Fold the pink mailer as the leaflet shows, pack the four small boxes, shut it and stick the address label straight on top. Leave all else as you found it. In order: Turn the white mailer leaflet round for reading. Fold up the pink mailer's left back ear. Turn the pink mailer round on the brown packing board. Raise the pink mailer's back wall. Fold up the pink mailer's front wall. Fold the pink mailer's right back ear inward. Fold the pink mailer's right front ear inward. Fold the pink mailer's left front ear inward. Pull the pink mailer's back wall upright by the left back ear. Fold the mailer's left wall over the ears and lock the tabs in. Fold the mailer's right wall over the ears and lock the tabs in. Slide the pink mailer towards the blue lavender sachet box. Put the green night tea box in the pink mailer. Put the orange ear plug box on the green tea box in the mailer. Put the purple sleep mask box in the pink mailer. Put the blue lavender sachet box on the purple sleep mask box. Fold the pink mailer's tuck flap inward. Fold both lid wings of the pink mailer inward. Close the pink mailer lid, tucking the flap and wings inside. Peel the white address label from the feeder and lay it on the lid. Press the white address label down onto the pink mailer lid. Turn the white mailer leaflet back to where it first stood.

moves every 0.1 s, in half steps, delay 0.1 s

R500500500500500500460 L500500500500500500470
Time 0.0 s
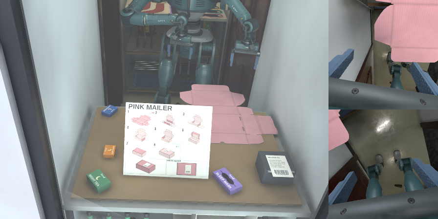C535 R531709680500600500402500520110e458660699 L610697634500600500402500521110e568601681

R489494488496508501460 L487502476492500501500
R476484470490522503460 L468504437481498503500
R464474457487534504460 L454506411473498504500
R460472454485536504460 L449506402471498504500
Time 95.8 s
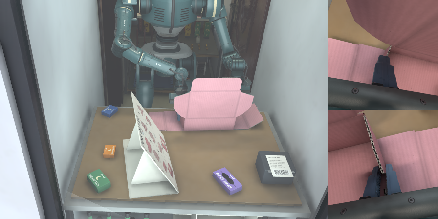C535 R530738569505588452400501490013e458663608 L593721564504589456401500490000e599700657

hold
hold
hold
R498522499
R497522495
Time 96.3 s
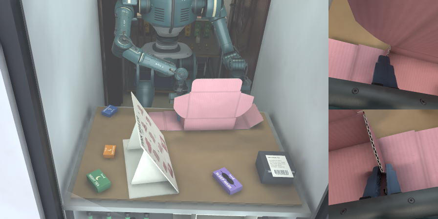C535 R530738569505588452400501490013e458664608 L593721564504589456401500490000e599699657

R497522491496500501500
R495520490496500501487
R496520492
R496522494
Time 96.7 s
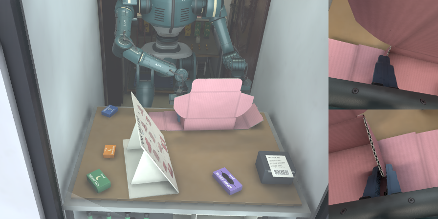C535 R530738567505588453400501490013e458664609 L593721564504589455401500490000e599699657

hold
R494524500
R494528500
R491532501
hold
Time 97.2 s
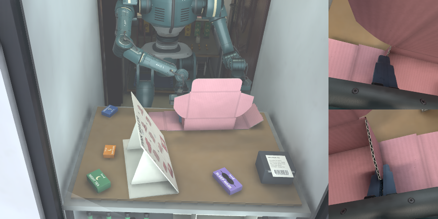C535 R531738567505588452400500490003e459664609 L593721564504589455401500490000e599699657

R491532501
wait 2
R492522499497500501510
R490514497
R490510497
R489508496e494496498
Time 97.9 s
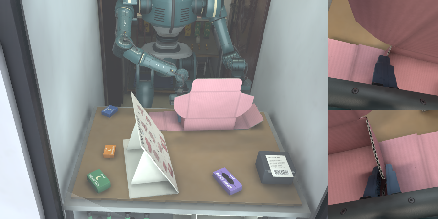C535 R530738567505588452401500490012e459664609 L593721564504589456401500490000e599700657

R494508500
R496508505498500499488
R498512506
R498516506 L500512500
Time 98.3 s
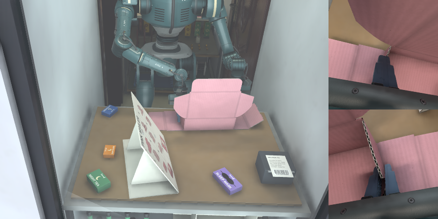C535 R530738567505587451400501490005e458663608 L593721564504590456401500490000e599700657

R496520505
R494524506
R492528506
R491532508
R491534508
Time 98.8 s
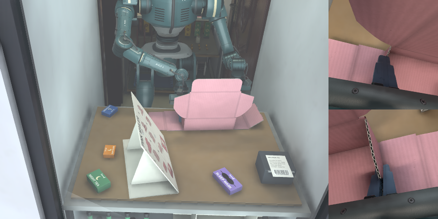C535 R530738567505587451400501490003e459663608 L593721564504589455401500490000e599700657

hold
hold
R494518500496500501510
R494506492494500500509
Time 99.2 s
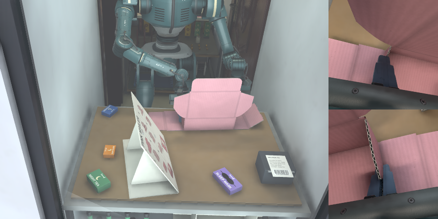C535 R530738567505587452400500490003e459664608 L593721564504589455401500490000e599700657

R495504490492500499500
R498502493490500499500
R499502502
R499504508
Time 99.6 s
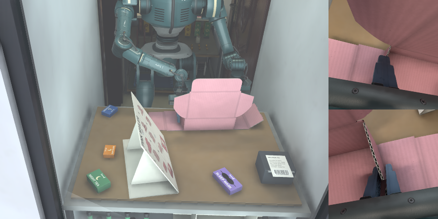C535 R530738566505586448400500490012e458664608 L593721564504590456401500490000e599700657

R499508508502500501500
R499512508506500502488
R500514506506500502500
R501516504
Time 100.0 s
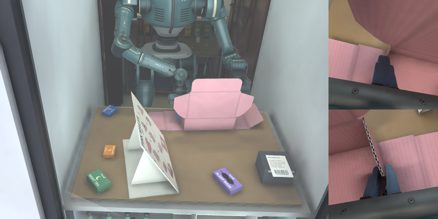C535 R530738567505586450400500490012e458664608 L593721564504589456401500490000e599700657

R497520503
R493524502
R492530504
R491534503
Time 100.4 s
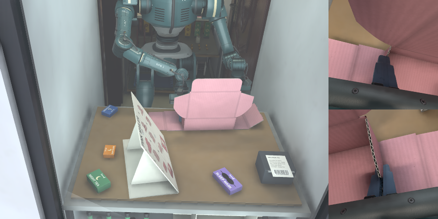C535 R531738567505587451400500490003e459664609 L593721564504589455401500490000e599700657

Re499508504
hold
R491532503
hold
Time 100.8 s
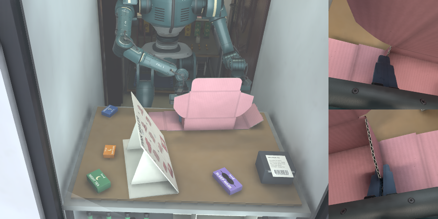C535 R531738567505587451400500491003e459663608 L593721564504589456401500490000e599699657

R491530503498500499510
R492518499496500501500
R493506496494498500500
R494502494492498499500
R493500496490500499500
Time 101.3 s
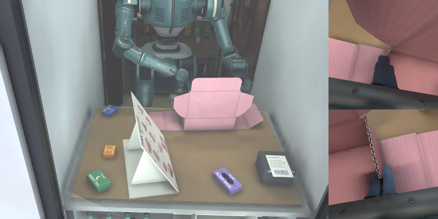C535 R530738567505587451400500490003e459663608 L593721564504590456401500490000e599700657

R494500500
R498504508
R499508508500498500500
R499514508504498501487
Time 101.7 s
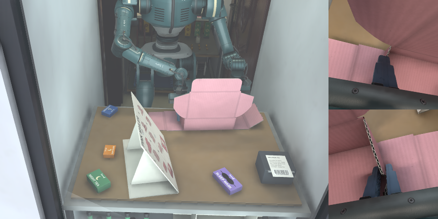C535 R530737568505585448400500491013e458663608 L593721564504589456401500490000e599699657

R499518504504500501500
R497520503
R497522503
R493526502
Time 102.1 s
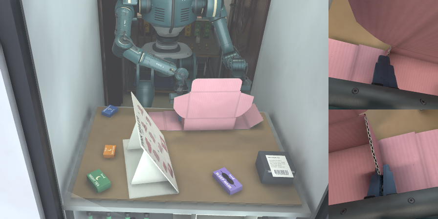C535 R530737568505587451400500491003e458663608 L593721564504589455401500490000e599699657

R492530504
R492534504
hold
R491534503498498499500
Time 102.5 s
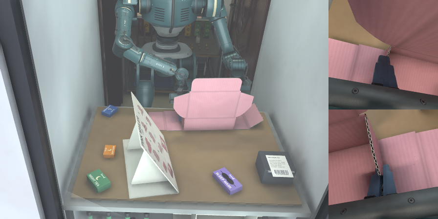C535 R530738568505587451400500491003e459664609 L593721564504589455401500490000e599699657

R491532503
hold
L501508503
R493534502 L507490523495502496500
R496534501 L516474549488502492500
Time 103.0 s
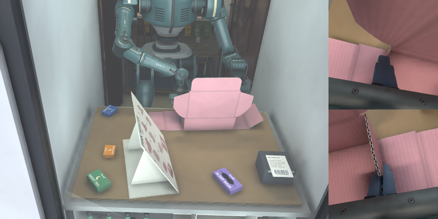C535 R530738568505587452400500491003e459664609 L593721564504589455400500490000e599700657

L528478572478502489500
L532500584473502487500
L537510589471502485500
L534510591469504484500
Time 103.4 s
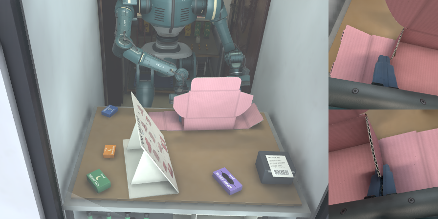C535 R531738568505588452400501490003e459664609 L598718580511580441401507491000e604704676

L535510589469504484500
L533512588471502485500
L528528576475502488500
L521544559480502490500
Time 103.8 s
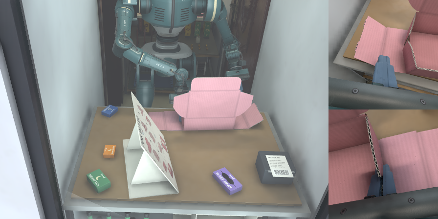C535 R531738568505588452400501490003e459664609 L605719599517564425402516491000e608701709

L512538533
L505516510497500497500
hold
hold
